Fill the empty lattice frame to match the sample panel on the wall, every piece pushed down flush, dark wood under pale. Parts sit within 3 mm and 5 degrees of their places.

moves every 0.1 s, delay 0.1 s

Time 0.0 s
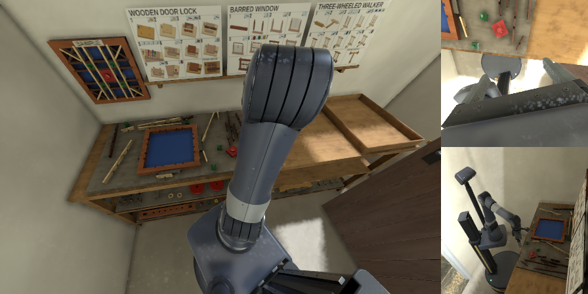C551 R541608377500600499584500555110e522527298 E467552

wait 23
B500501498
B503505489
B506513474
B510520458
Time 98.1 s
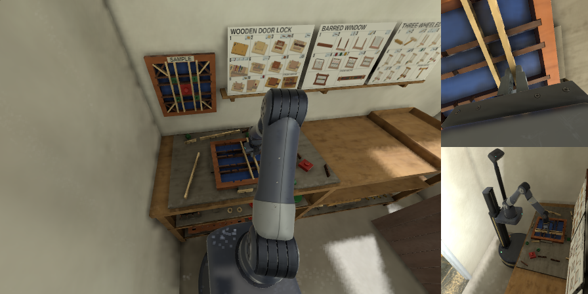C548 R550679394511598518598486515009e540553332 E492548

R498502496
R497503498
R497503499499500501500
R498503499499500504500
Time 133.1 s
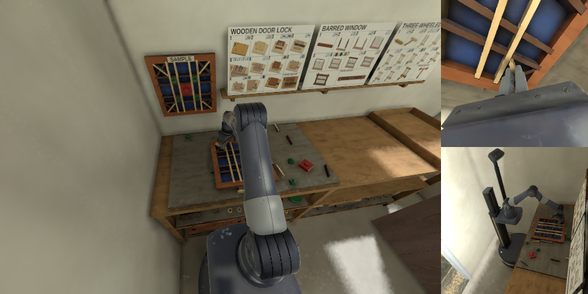C548 R504680410486599496441488420007e524571344 E492548

R501503498505498493500
R501505499503500493500
R500505500501501495500
R500504500
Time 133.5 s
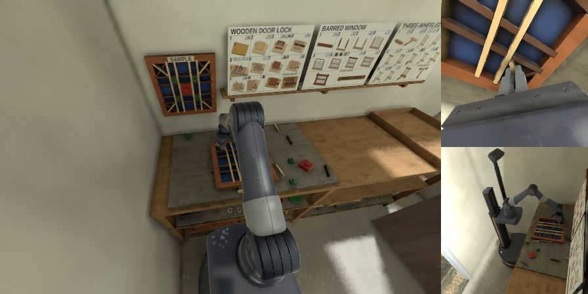C548 R504681409495600502442498419007e521569343 E492548

R499501500500500499500
R499499501
R499500501499500499500
R500500500499500499500
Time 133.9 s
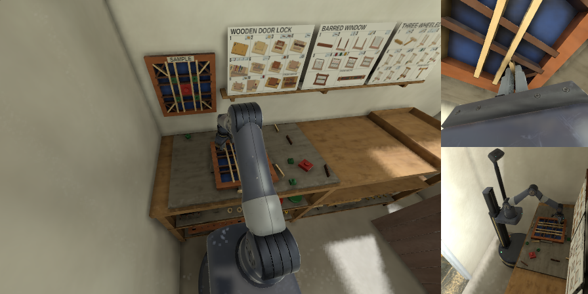C548 R503682410497600501442499419007e519570344 E492548

R500501500499500498500
R501502499499500497500
R501502499499501498500
hold
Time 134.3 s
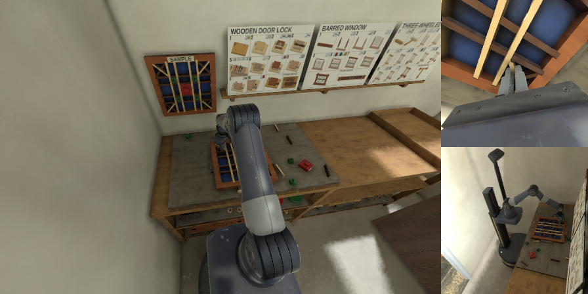C548 R504683410500600499442499419007e518572344 E492548

R500499499500500500500
hold
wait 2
R500503500
R500506500
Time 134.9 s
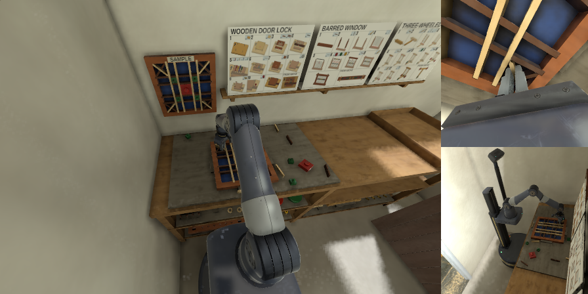C548 R503683410500600499441499419007e518572344 E492548

hold
R500501499500500500500
hold
hold
R500501499500500500510
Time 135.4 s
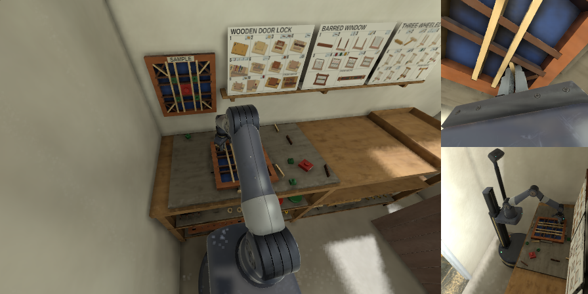C548 R503685410501600499442499419007e518573345 E492548

R500501499500500500505
hold
R501499499
hold
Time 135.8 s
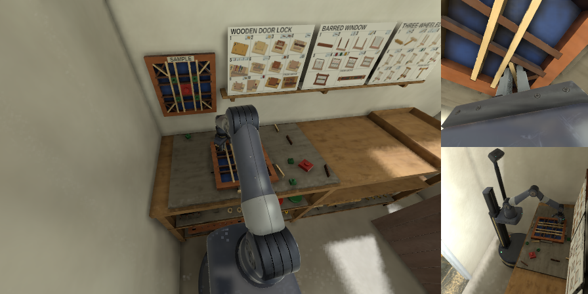C548 R503685410501600498442499419012e518573345 E492548

hold
R501498499
R501494499
R500483500
R498472501501496500500
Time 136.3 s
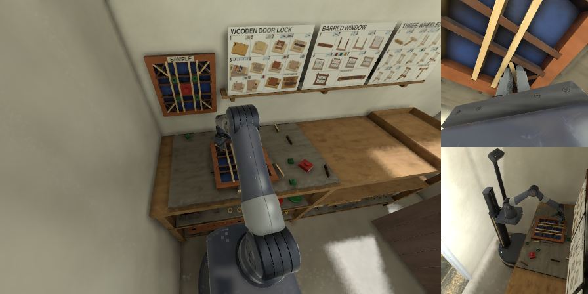C548 R503684410501600499442499419012e518573345 E492548

R488471505504483501500
R477477510506469502500
R471488514508461502500
R469496515510458501500
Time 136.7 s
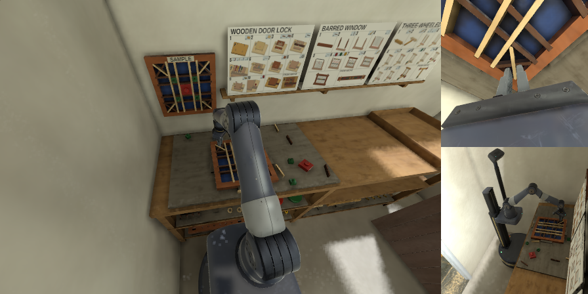C548 R498673412499600504463503407012e516568341 E492548

R469499514511458500500
R468499514511458498500
R469499514512459497500
R468498515513459496500
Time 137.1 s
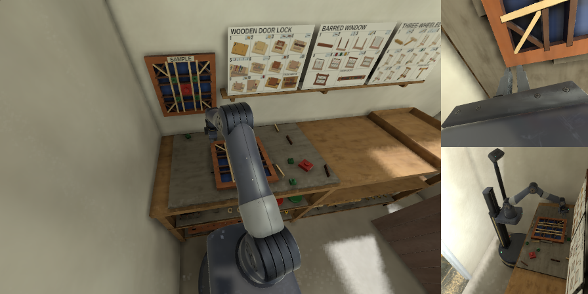C548 R484673419493598516525517405012e511569341 E492548

R469498514513459495500
R468498514514459494500
R469498514515460492500
R469498514515461491500
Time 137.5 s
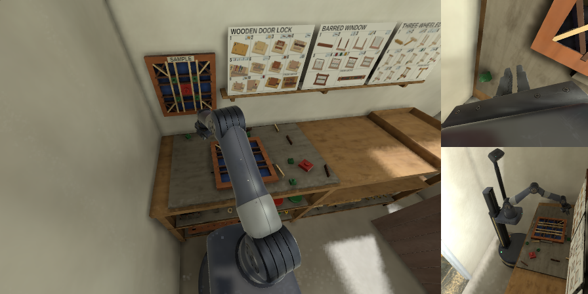C548 R470672426486595528577529443012e506573341 E492548

R469499514516461490500
R469498514517461488500
R470498514517463487500
R470497513517465488500
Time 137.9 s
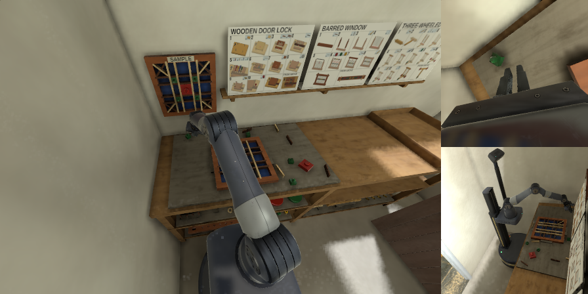C548 R456672432480589540598521503012e500578341 E492548

R477498510514473490500
R485498507510482492500
R493498503505490496500
hold
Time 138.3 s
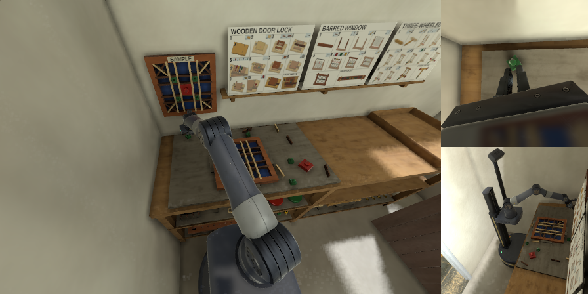C548 R445672437475584548589501545012e496583342 E492548

hold
R498510507500500500516
R494521514
R493523514
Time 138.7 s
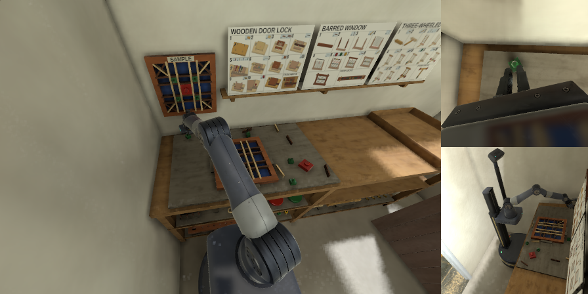C548 R444673438474584548588500548012e495586343 E492548

R495516510
R498509505
hold
hold
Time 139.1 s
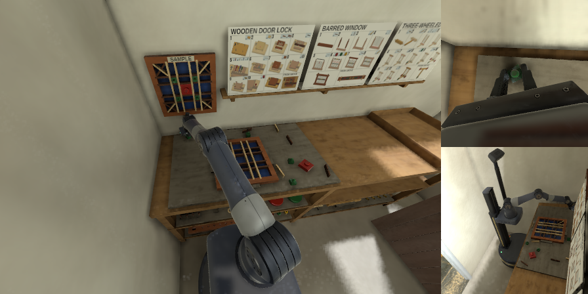C548 R441682443474584548588500548028e494598346 E492548

hold
R501498499500500500472
hold
hold
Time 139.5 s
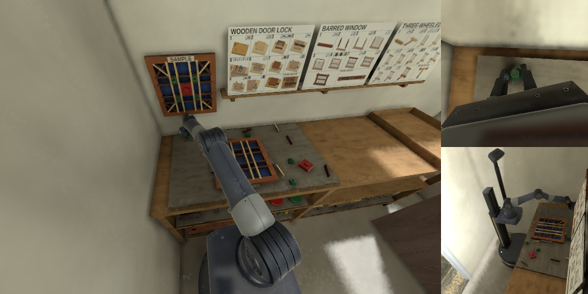C548 R441682443474584548588500548025e494598346 E492548

hold
hold
hold
R502485497
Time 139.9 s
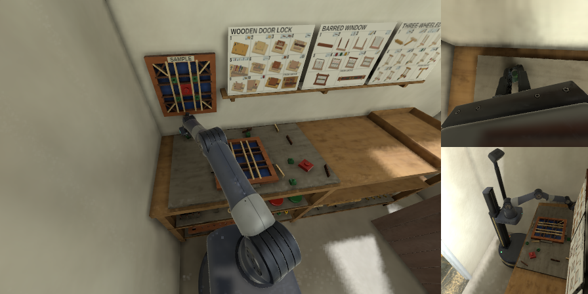C548 R441681443474584548588500548014e494598346 E492548

R506470493
R517465486500495499500
R531471479500489498500
R545481473500484498500
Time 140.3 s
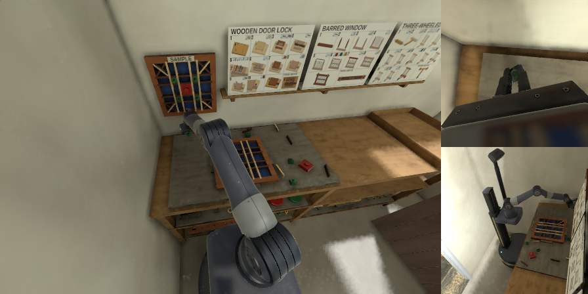C548 R446670439472584547585499552014e496587343 E492548

R553493468500480497500
R557499467500478497500
R558500467500477497500
R558500467501477496500
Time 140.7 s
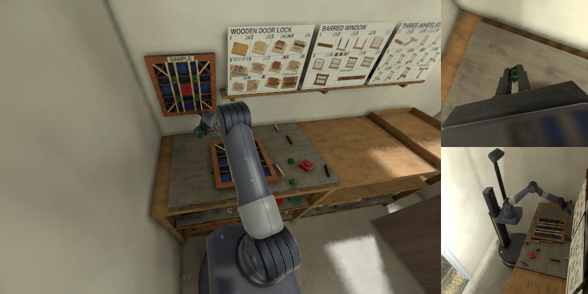C548 R469667426463585538566495575014e510567339 E492548

R558499466502477496500
R557499466501478497500
R558500467501478497500
R557502468502477497500
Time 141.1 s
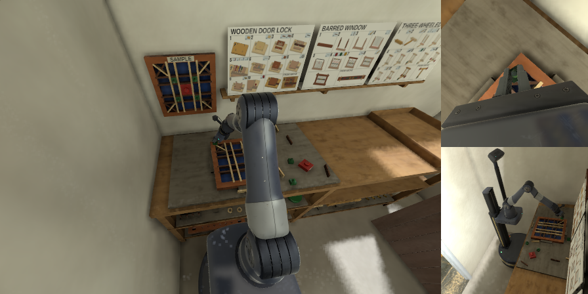C548 R494667412457586526537491592014e525558335 E492548

R553504469502479498500
R539511477502485498500
R522516487501491499500
R510513494
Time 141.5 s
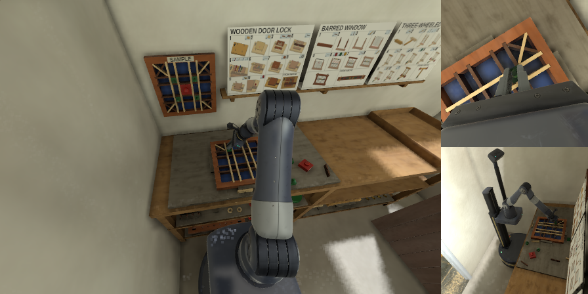C548 R513670401453587517512487598014e537555334 E492548

hold
hold
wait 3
R499500500
hold
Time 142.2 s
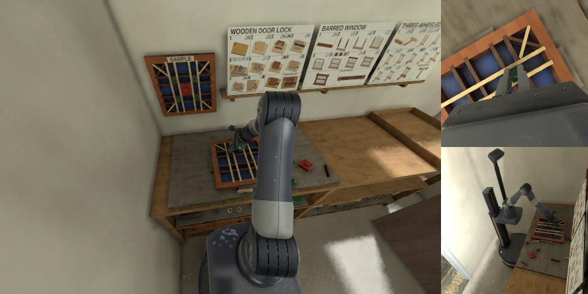C548 R514672400453587516510487599014e539557335 E492548

hold
hold
R500500499500501499500
R500501498500502499500
R500503498
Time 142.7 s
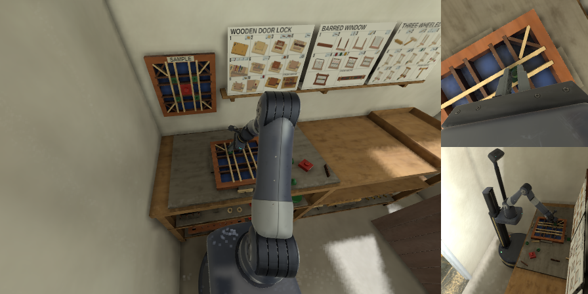C548 R514672400454587516511487599014e539557335 E492548

R500504499500501500500
R499503498
R498501496
R499501497497500502500
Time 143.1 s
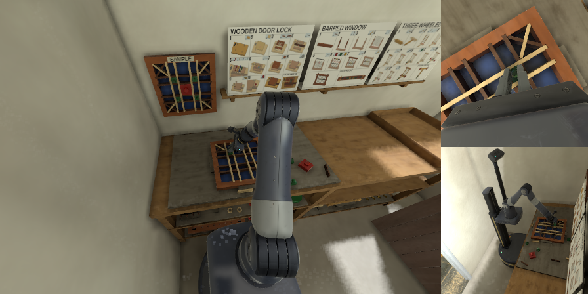C548 R513674400454587517512487598014e538557335 E492548

R501503499494500504500
R502507500492500506500
R502510500492500506500
R501511500494499504500
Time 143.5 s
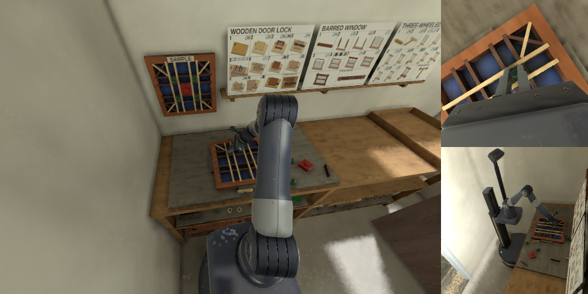C548 R514676400449585510513497599014e540560338 E492548

R501511499497499502500
R500508499
hold
R500502498
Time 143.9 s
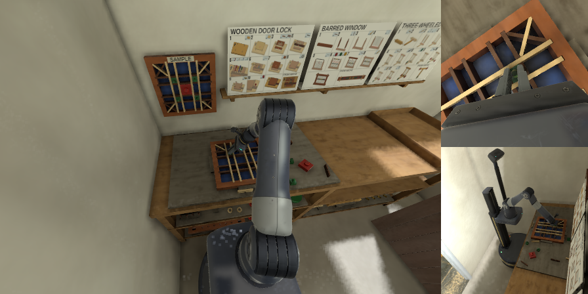C548 R514679401446584506512501599015e541565342 E492548

hold
R500502498500500500514
hold
R500501498
R500497500
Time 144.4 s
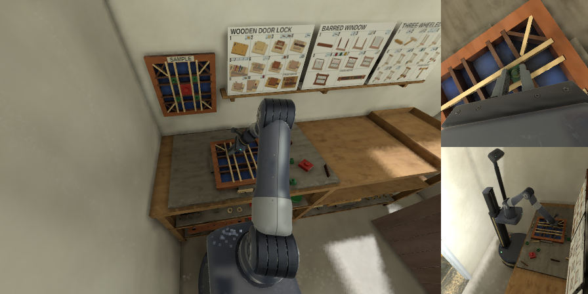C548 R514680400446584506512501599028e541565342 E492548

R502494499
R507485498500500499500
R517477497499500497500
R537481494499500493500
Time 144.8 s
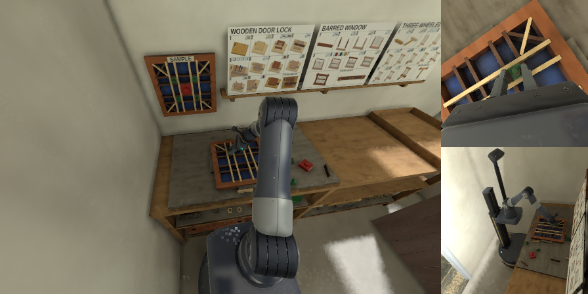C548 R516676400447585506512501599029e542564340 E492548

R555491492499500491500
R564497490499500489500
R565499490499499489500
R565499490499499489500
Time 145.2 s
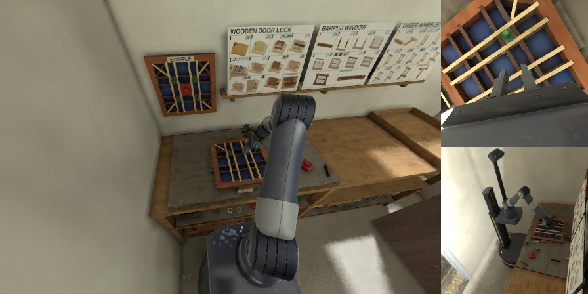C548 R539672397459591505512501599029e549559335 E492548

R566499490498500488500
R566499490498500488500
R566499490499499488500
R565499491499499488500
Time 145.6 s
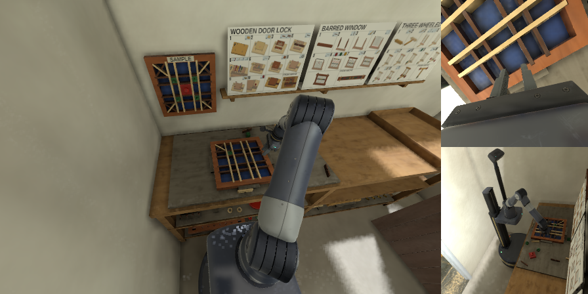C548 R568672393475597502512501599029e559558332 E492548

R566499490499500488500
R563499491499500489500
R561498491499499489500
R549498493499499491500
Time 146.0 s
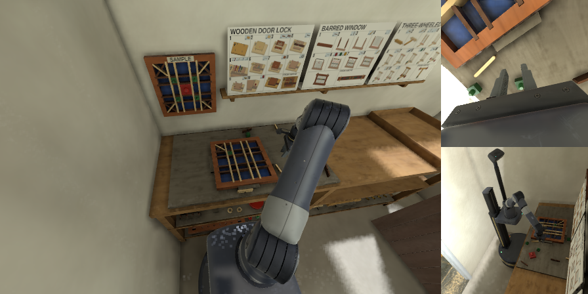C548 R596671390491600501511500599029e568560330 E492548

R534499495499500493500
R518499497
hold
hold
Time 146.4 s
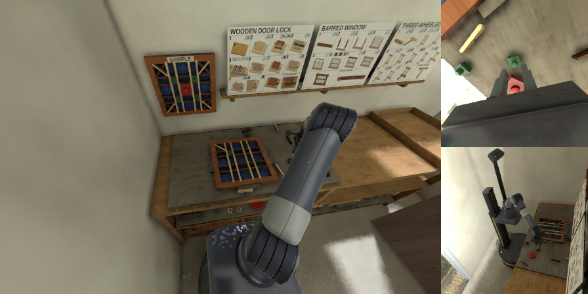C548 R608671388498600500511501599029e573563329 E492548

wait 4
R499500499
hold
hold
hold
R500512500
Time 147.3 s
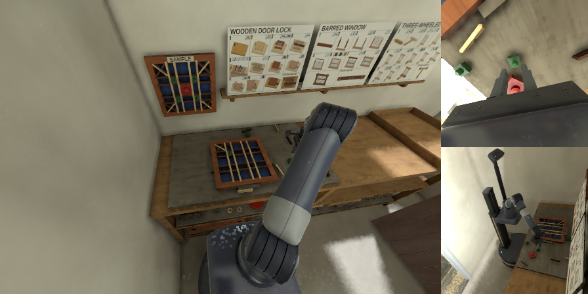C548 R608671388499600500511501599029e573563329 E492548

R500524500500499500500
R499526500
R499520499
R500511499
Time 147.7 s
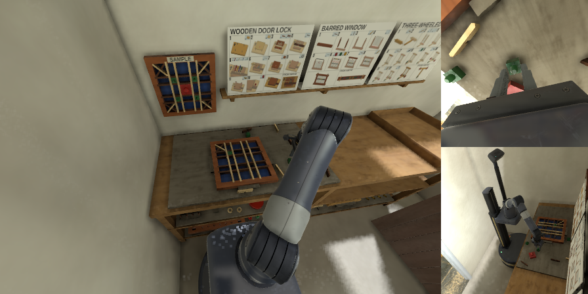C548 R608680388498600499510501600029e574567332 E492548

R500504499
hold
hold
R500499499500500500471
hold
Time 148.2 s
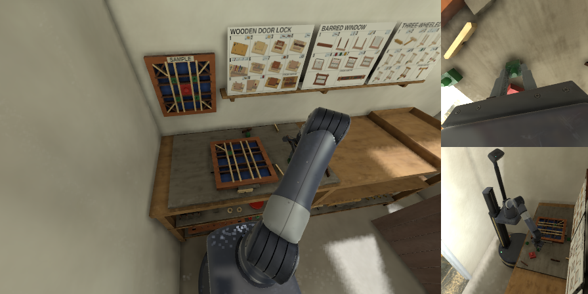C548 R608682388498600499510501600029e575569333 E492548

hold
hold
hold
hold
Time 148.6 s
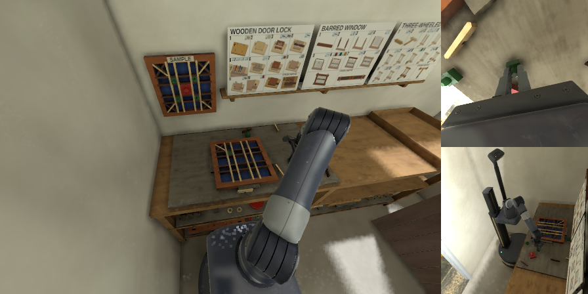C548 R608682388498600499510501600015e575569333 E492548

R499485499
R497472499
R486466497501499499500
R471470494501497498500
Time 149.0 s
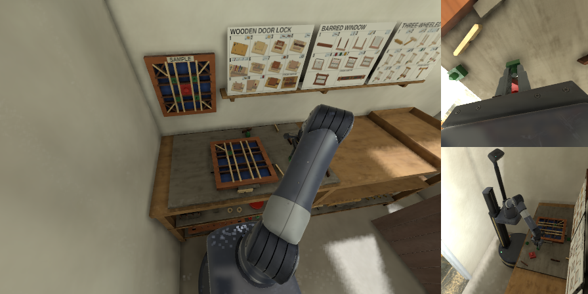C548 R607675388499600500510500600014e574565331 E492548

R455481492502494497500
R445493490503493497500
R441499489503493497500
R440499489503493498500
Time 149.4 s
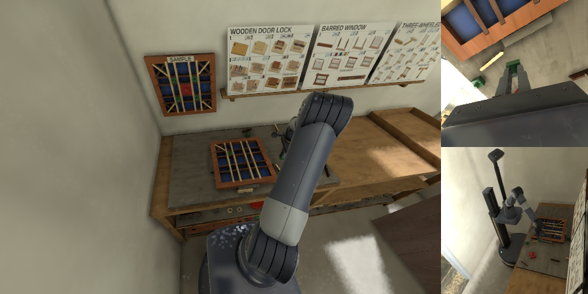C548 R587668384503600504501496600014e562553325 E492548

R440499490503493498500
R440499490503493497500
R442501490503493497500
R446504490503494498500
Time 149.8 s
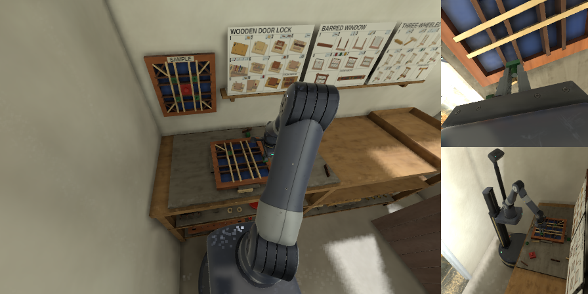C548 R561668380508599509490492599014e548545321 E492548

R462510493502496499500
R479515496501497500500
R492512498
hold
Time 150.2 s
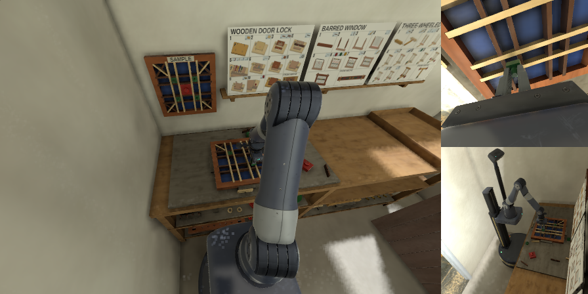C548 R547673377509599512484490598014e539544322 E492548

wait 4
R501500500
hold
hold
hold
R501503499
